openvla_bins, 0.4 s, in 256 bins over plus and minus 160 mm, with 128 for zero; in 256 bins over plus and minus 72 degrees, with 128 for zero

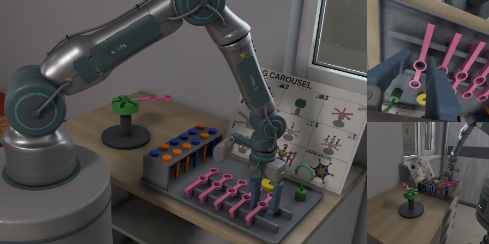R 199 223 1389, -5 90 44, -79 -30 54, 38. Base. Camera 835, 3 -90 -44

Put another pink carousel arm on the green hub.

128 128 128 128 128 128 53 128 128 128
